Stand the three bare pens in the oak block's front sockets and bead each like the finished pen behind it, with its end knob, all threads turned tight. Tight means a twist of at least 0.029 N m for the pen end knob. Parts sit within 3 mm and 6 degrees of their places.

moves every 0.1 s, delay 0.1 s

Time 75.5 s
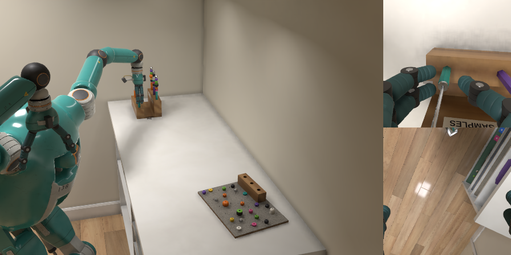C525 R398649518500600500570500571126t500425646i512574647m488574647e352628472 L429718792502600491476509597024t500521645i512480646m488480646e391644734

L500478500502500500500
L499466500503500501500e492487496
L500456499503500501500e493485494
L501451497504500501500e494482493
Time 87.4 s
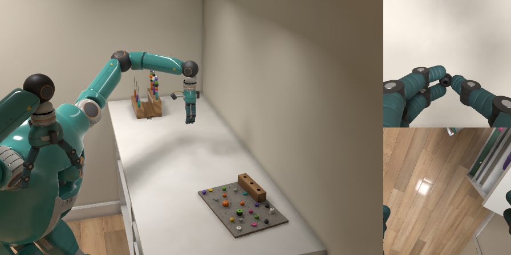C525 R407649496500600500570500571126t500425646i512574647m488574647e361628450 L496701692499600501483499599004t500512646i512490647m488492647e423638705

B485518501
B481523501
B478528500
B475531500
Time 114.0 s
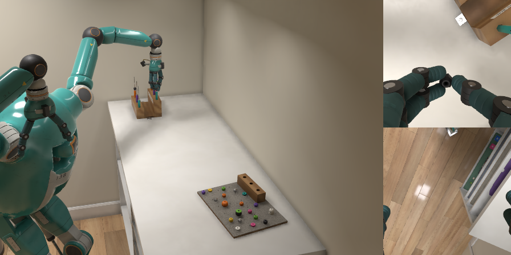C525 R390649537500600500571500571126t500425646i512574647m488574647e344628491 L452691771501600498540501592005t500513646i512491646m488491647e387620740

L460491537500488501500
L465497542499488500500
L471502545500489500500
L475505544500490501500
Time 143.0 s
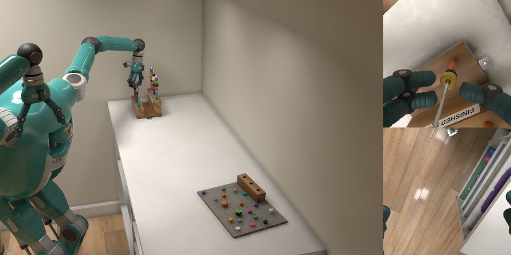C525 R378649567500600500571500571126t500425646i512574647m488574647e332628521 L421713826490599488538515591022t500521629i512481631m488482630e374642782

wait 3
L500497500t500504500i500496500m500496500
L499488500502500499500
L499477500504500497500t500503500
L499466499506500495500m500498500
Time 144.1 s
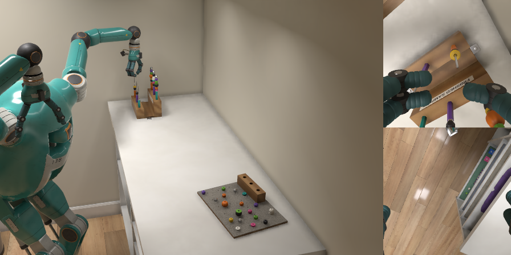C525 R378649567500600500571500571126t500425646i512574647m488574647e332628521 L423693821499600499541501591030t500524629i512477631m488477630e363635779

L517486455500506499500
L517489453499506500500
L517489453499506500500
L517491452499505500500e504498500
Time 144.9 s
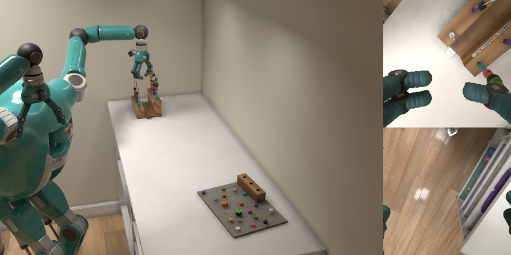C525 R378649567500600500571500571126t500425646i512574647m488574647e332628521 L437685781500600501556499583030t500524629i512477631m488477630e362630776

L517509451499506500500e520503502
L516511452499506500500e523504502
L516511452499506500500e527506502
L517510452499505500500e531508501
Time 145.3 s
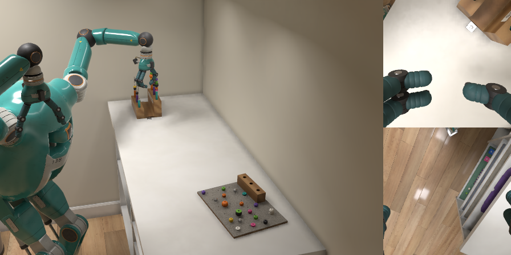C525 R378649567500600500571500571126t500425646i512574647m488574647e332628521 L445689759500600500564500577030t500524629i512477631m488477630e371631777

L516510453500505500500e534510500
L514510457500505500500
L513508462499505500500
L510506472499504500500
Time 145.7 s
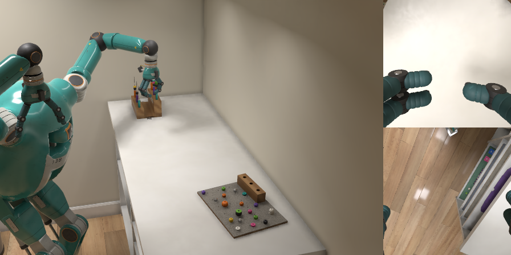C525 R378649567500600500571500571126t500425646i512574647m488574647e332628521 L451693739500600501569500572030t500524629i512477631m488477630e386635777

L506504482
L503502491
hold
hold
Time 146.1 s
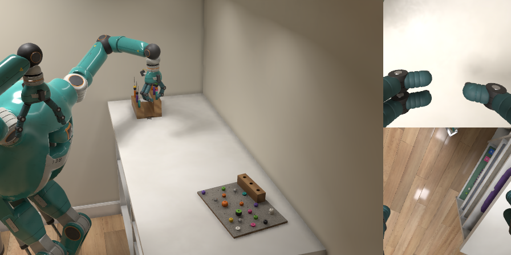C525 R378649567500600500571500571126t500425646i512574647m488574647e332628521 L454694732500600500571500570030t500524629i512477631m488477630e394638777

hold
B501499500
B504495500
B508490500
B513485500
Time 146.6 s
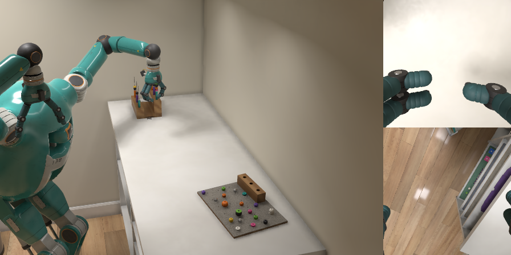C525 R378649566500600500571500571126t500425646i512574647m488574647e332628520 L454694731500600500571500570030t500524629i512477631m488477630e394638776

B517480500
B520476500
B523472500
B526469501
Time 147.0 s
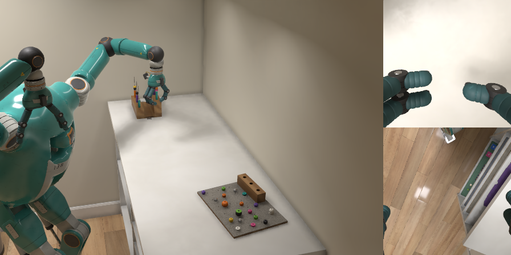C525 R383649554500600500571500571126t500425646i512574647m488574647e336628510 L459694720500600500571500570030t500524629i512477631m488477630e398638766

L500500499 B528467501
B529466500
B530464500
B530463500
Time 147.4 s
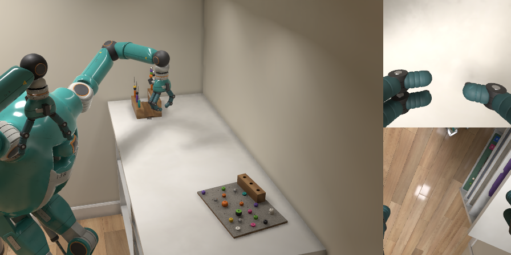C525 R391649536500600500571500571126t500425646i512574647m488574647e344628493 L467694702500600500571500570030t500524629i512477631m488477630e405638749

B530463501
B530465501
B529467500
B526469500
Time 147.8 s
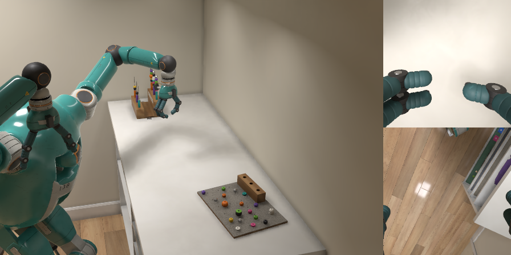C525 R399649517500600500570500571126t500425646i512574647m488574647e352628474 L474694683500600500571500571030t500524629i512477631m488477630e413638729

B524471500
B521475500
B518479500
B514483500
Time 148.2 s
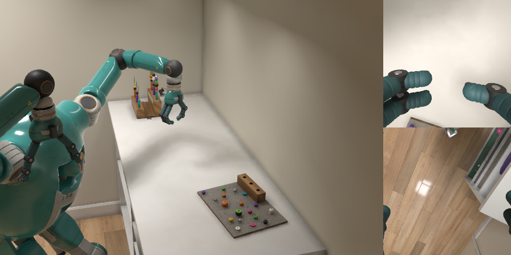C525 R405649502500600500570500571126t500425646i512574647m488574647e359628458 L481694669500600500571500571030t500524629i512477631m488477630e420638714

B510488500
B505493500
hold
hold
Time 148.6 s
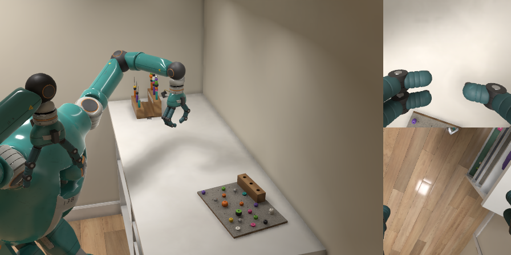C525 R408649497500600500570500571126t500425646i512574647m488574647e362628452 L483694663500600500571500571030t500524629i512477631m488477630e423638707

hold
hold
hold
hold
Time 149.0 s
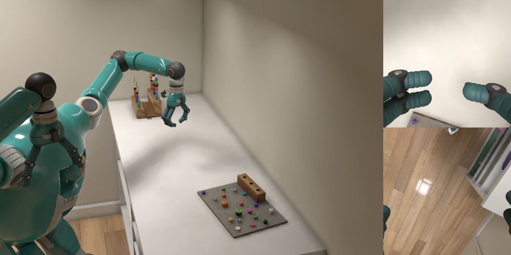C525 R407649497500600500570500571126t500425646i512574647m488574647e362628452 L483694664500600500571500571030t500524629i512477631m488477630e422638708

hold
L505501491500502500500
L511502480500505500500
L517502470500507500500
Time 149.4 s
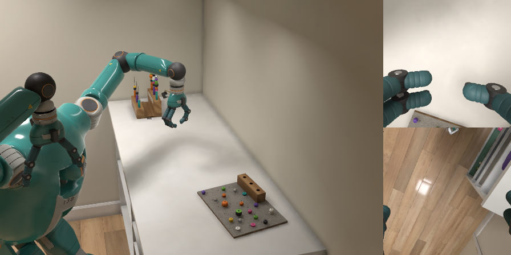C525 R407649497500600500570500571126t500425646i512574647m488574647e362628452 L484694661500600500572500569030t500524629i512477631m488477630e424639707

L521503463500508500500
L523504457500510500500
L524503454500511500500
L525503454500511500500
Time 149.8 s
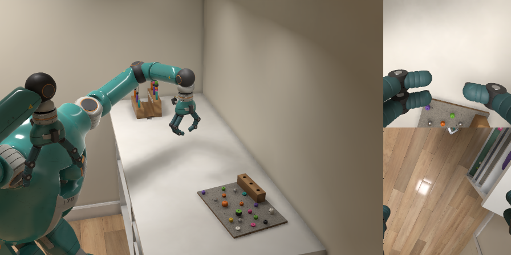C525 R407649497500600500570500571126t500425646i512574647m488574647e362628452 L494696644500600500581500558030t500524629i512477631m488477630e442648701

L525504454500510500500
L524504454500510500500e537512461
L525503454500511500500e532506459
L525503454500511499500e527502459
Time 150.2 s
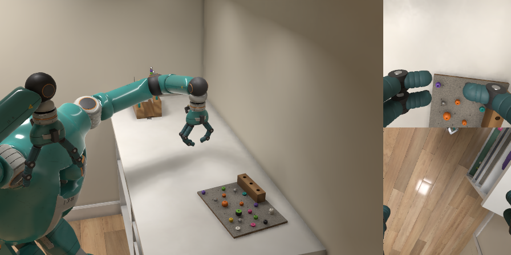C525 R407649497500600500570500571126t500425646i512574647m488574647e362628452 L505697624499600500590501544030t500524629i512477631m488477630e462657685

L524504454499511499500e524501457
L524503454499511500500e521502455
L525503455500510500500
L525505454500510500500
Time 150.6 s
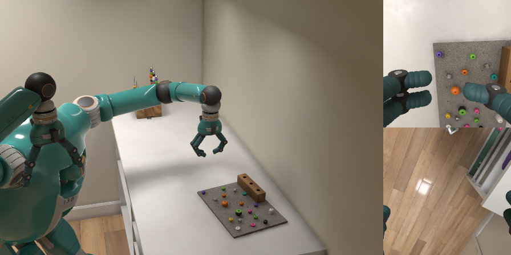C525 R407649497500600500570500571126t500425646i512574647m488574647e362628452 L516698604499600500596501529030t500524629i512477631m488477630e473658666

L524504455499511499500
L521507459499510499500
L518509466500508499500
L512512478500505499500
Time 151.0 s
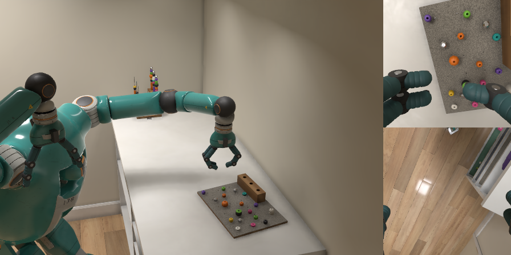C525 R407649497500600500570500571126t500425646i512574647m488574647e362628452 L526701585499600500599501514030t500524629i512477631m488477630e479658643

L507514489
L503510497
L500503500500501500500
hold
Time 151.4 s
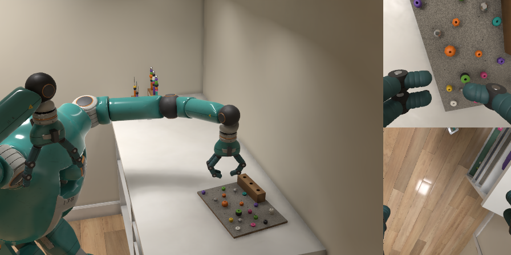C525 R408649497500600500570500571126t500425646i512574647m488574647e362628452 L529705581500600500599500511030t500524629i512477631m488477630e479660635

L500500500
hold
Le499492502
Le498484503
L500498500e497480502
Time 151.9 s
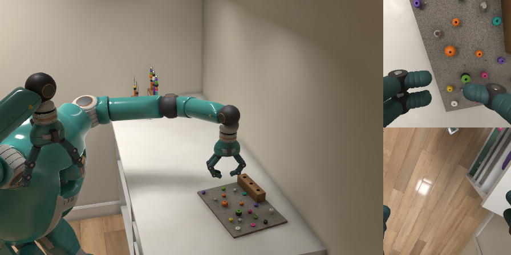C525 R408649497500600500570500571126t500425646i512574647m488574647e362628452 L529705581500600500599500510030t500524629i512477631m488477630e479659635

L500499499e496481501
L501499499499500499500e498481499
Le497481499
L500498499e496482498
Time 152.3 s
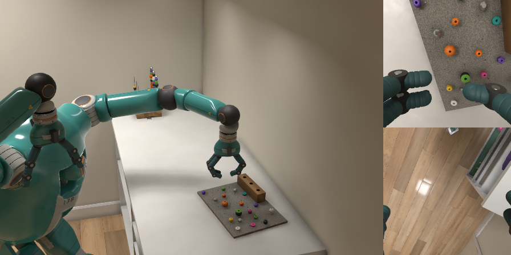C525 R407649497500600500570500571126t500425646i512574647m488574647e362628452 L529705581500600500599500510030t500524629i512477631m488477630e478651635

Le496482496
Re499500500 Le495482494
Le495483492
L500499499e494484493
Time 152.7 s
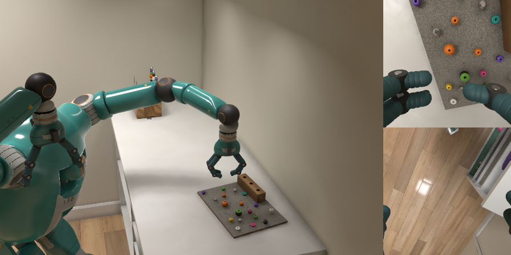C525 R407649497500600500570500571126t500425646i512574647m488574647e361628452 L529705581500600500599500510030t500524629i512477631m488477630e476642634

Le494484491
L500500499e493485491
L500500499e493486490
L500499499e493486488
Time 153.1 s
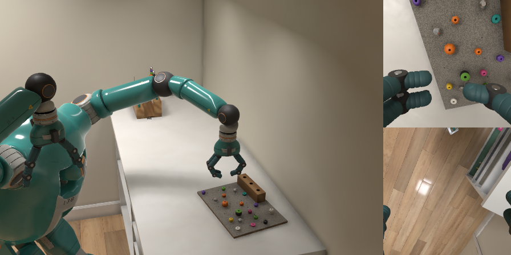C525 R407649497500600500570500571126t500425646i512574647m488574647e361628452 L529705581500600500599500511030t500524629i512477631m488477630e474636630

L500500499500501500500e492487487
L500500499e492488487
Le493490488
hold
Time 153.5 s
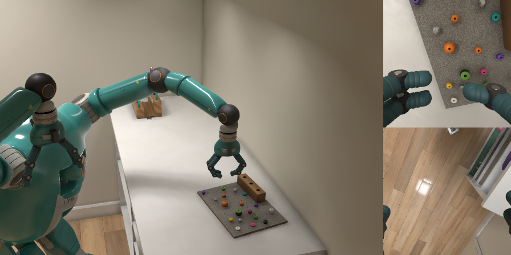C525 R407649497500600500570500571126t500425646i512574647m488574647e361628452 L529705581500600500599500510030t500524629i512477631m488477630e470630624

hold
hold
hold
hold
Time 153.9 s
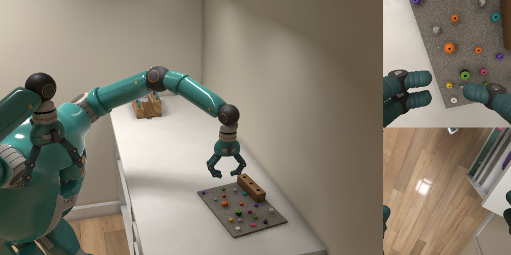C525 R408649497500600500570500571126t500425646i512574647m488574647e361627452 L529705581500600500599500510030t500524629i512477631m488477630e470629622

L500510500t500498500i500501500
L500520501t500496499i500503499m500502499e506511505
L501526502t500498500i500501500m500501500e508516509
L502527502500499499500t500498499i500502499m500502499e508516508
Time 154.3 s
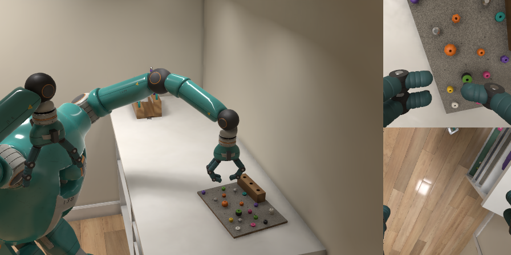C525 R407649497500600500570500571126t500425646i512574647m488574647e361628452 L529711581499600500599501510027t500522629i512478630m488477630e471631623

L501528502t500498499i500502499e508517507
L500528502m500502499e508517504
L501528502t500502501i500499501m500499501e507518505
L501528501t500502501i500499501m500500501e507520505
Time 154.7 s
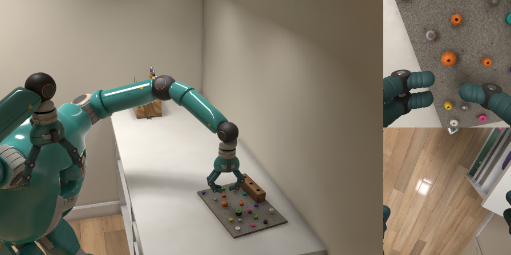C525 R407649497500600500570500571126t500425646i512574647m488574647e361628452 L529723582500600500599500511024t500520628i512480630m488479629e474638626

L501524502e506516503
L500519501
L500510500
hold
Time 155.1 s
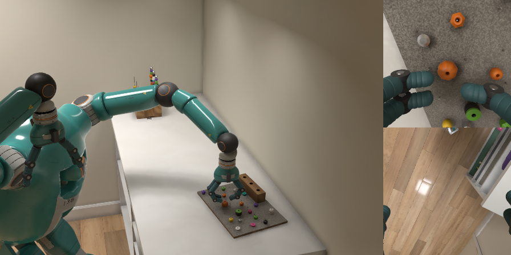C525 R408649497500600500570500571126t500425646i512574647m488574647e362628452 L529732582500600500599500511026t500522629i512479631m488479630e476645627

hold
L500499501500493500500t500501500i500498500m500499500
L500499501500485500500
L500499501500480500500e501502501
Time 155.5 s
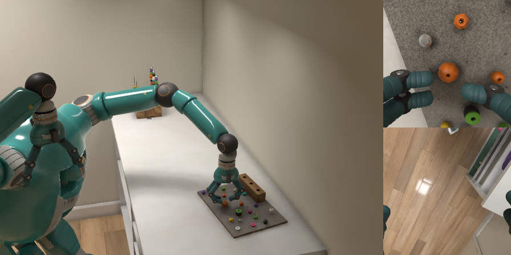C525 R407649497500600500570500571126t500425646i512574647m488574647e362628452 L529733582500600500598500518027t500523629i512478631m488478630e477646627

L500499501500477500500
L501499502500474500500
L499502502500473501500
L500499500500473500500e500501504
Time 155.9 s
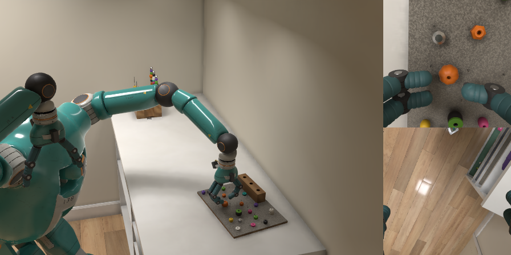C525 R407649497500600500570500571126t500425646i512574647m488574647e361627452 L529732583500600500586500552028t500523629i512477631m488478630e476645627

L500499501500473500500
L500500502500473500500
L501498501500473500500
L500499501500474500500e501501501
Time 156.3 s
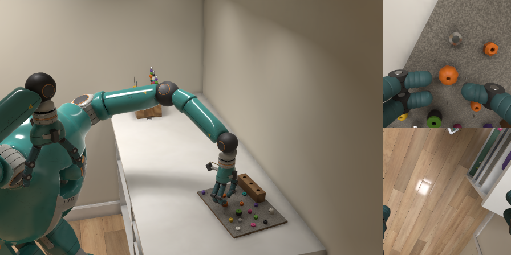C525 R407649497500600500570500571126t500425646i512574647m488574647e361628452 L529732583501600500558500582028t500523629i512477631m488478630e476645628

L500499501500475500500
L499500502500475501500
L500499501500476500500
L500500501500476500500
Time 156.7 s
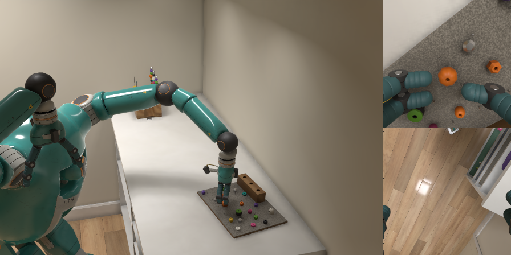C525 R407649497500600500570500571126t500425646i512574647m488574647e362628452 L529732584500600500523500597028t500523629i512477631m488478630e476645628

L500500501500477500500
L500501501500478500500
L500501501500479500500
L500500501500479500500
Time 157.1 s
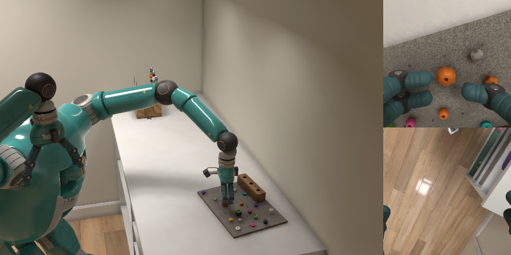C525 R407649497500600500570500571126t500425646i512574647m488574647e362628452 L529732584500600500488500599028t500523629i512477631m488478630e476644628

L500500501500481500500
L500501500500485500500
L500502500500488500500
L500502500500493500500
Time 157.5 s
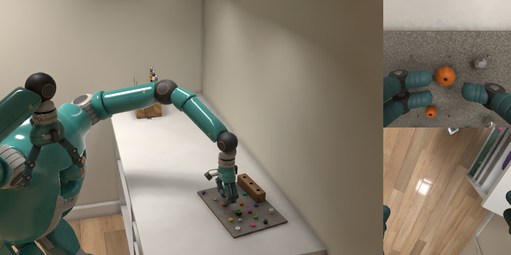C525 R407649497500600500570500571126t500425646i512574647m488574647e362628452 L529732585500600500463500593028t500523629i512477631m488478630e476643627

hold
hold
hold
L500505500500502500500
L500510500500504500500
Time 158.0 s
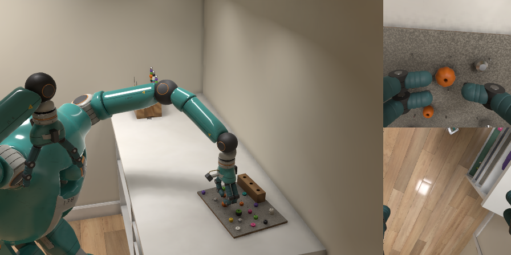C525 R407649497500600500570500571126t500425646i512574647m488574647e362628452 L529733585500600500459500591028t500523629i512477631m488478630e476643626

L499512500500505500500
L500511500500505500500
L500511500500505500500
L500509500500504500500
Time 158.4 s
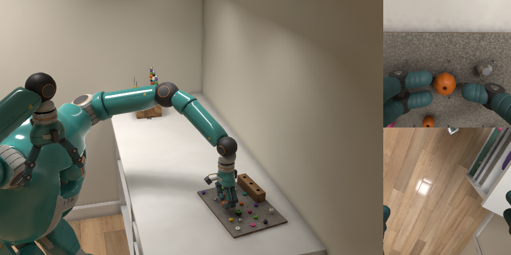C525 R407649497500600500570500571126t500425646i512574647m488574647e362628452 L529737585500600500465500594028t500523629i512477631m488478630e476646626

L500505500500502500500
hold
hold
Lt500496500i500504500m500504500
Lt500495500i500505500m500505500
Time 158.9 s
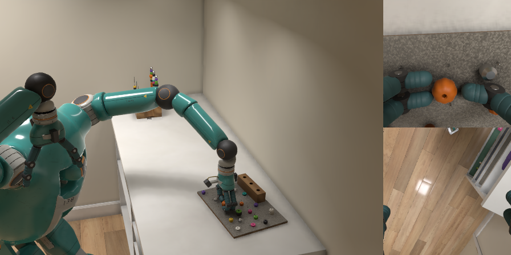C525 R407649497500600500570500571126t500425646i512574647m488574647e362628452 L529740585500600500469500595028t500523629i512477630m488478630e477647626

Li500505500
Lt500497500i500505500m500505500
Li500505500m500505500
Lt500498500i500505500m500505500
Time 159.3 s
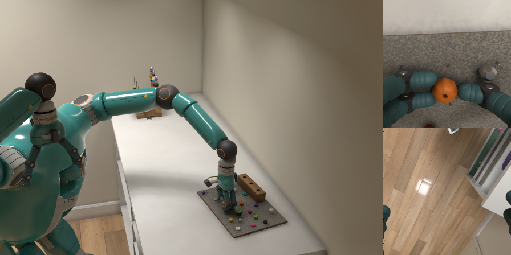C525 R407649497500600500570500571126t500425646i512574647m488574647e362628452 L529740585500600500469500595018t500518629i512482630m488483630e477647626

Lt500501500i500501500m500500499
Lt500499499i500501499m500501499
hold
Lt500496499i500503499m500503500
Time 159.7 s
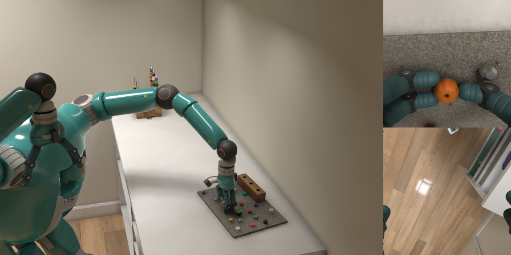C525 R407649497500600500570500571126t500425646i512574647m488574647e362628452 L529740585500600500469500595017t500519629i512484631m488485630e477647626

Lt500497499m500503499
Lt500497499
hold
L500499500t500497499i500503499
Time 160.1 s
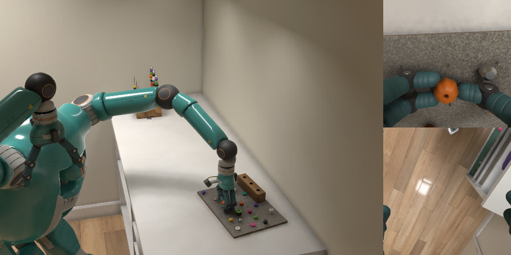C525 R407649497500600500570500571126t500425646i512574647m488574647e362628452 L529740585500600500469500595015t500518629i512485631m488485630e477647626

L500490500
L499479500
L498467503500501500500
L496462509
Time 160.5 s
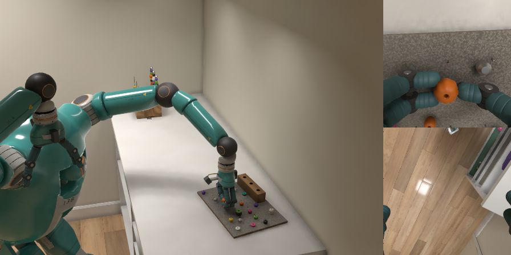C525 R408649497500600500570500571126t500425646i512574647m488574647e362628452 L529735585500600500469500595015t500518629i512485631m488485630e476645627

L490468524500502500500
L482479541500503500500e491475547
L479488548500504500500e489482556
L478491550500505500500e487489557
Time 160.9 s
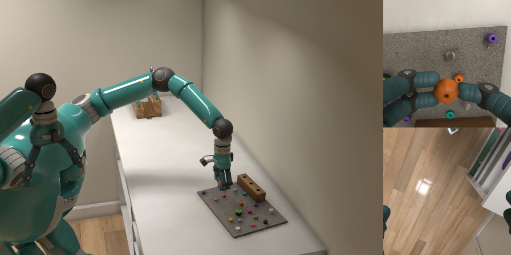C525 R407649497500600500570500571126t500425646i512574647m488574647e362628452 L524722595500600500472500596015t500518629i512485631m488485630e472633640

L478492550500504501500e485496556
L478492550501504501500e482503557
L478492550501504500500e479509557
L478492551500504500500e474509555
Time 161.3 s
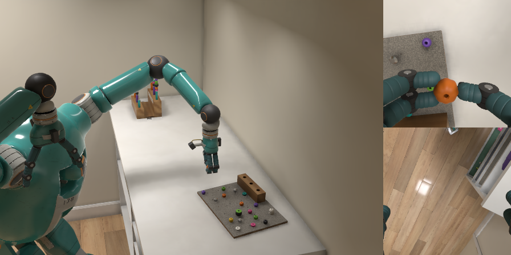C525 R407649497500600500570500571126t500425646i512574647m488574647e361628452 L514718617500600500478500598015t500518629i512485631m488485630e465631665

L478492550500504501500e471512551
L478492550501504501500e469515547
L478493551501504500500
L478492550501504500500
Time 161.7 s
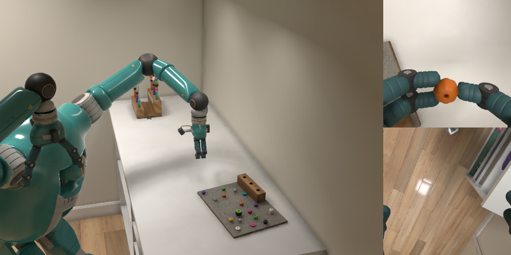C525 R407649497500600500570500571126t500425646i512574647m488574647e361628452 L504715638500600500485500599015t500518629i512485631m488485630e452636688

L477492550500504501500
L478492549500504501500
L479493546501504501500
L481494540501504501500
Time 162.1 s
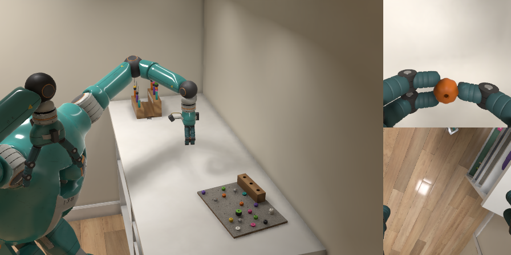C525 R407649497500600500570500571126t500425646i512574647m488574647e361628452 L494711660501600500491500600015t500518629i512485631m488485630e434644705

L486495531
L490497521500501500500e482512509
L495499511e492509504
hold
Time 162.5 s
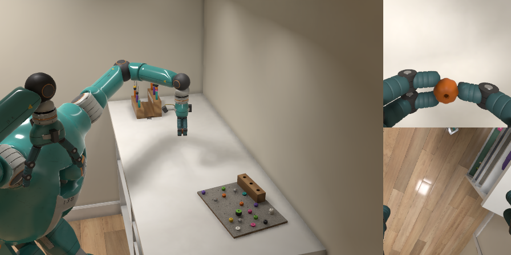C525 R407649497500600500570500571126t500425646i512574647m488574647e361628452 L488709674501600500495500600015t500518629i512485631m488485630e422651711

hold
hold
B499501500
B495505500
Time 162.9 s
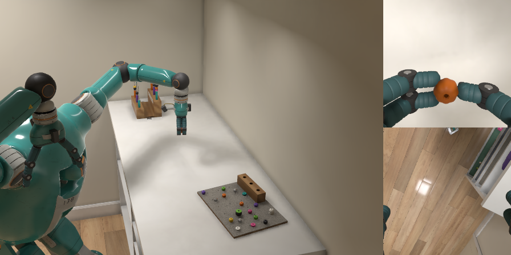C525 R407649497500600500570500571126t500425646i512574647m488574647e361628452 L487709674500600500495500600015t500518629i512485631m488485630e422652711

L500500500 B491511500
B486517500
B482522500
B478526500
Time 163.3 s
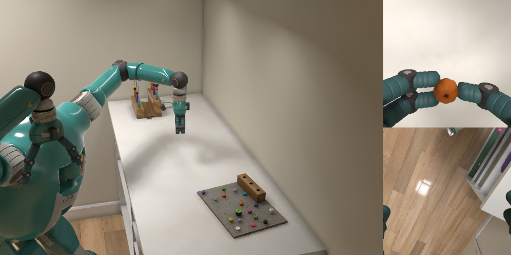C525 R405649502500600500570500571126t500425646i512574647m488574647e359628457 L485709679500600500495500600015t500518629i512485631m488485630e420652716

B475530500
B472532500
B471534500
B470535500
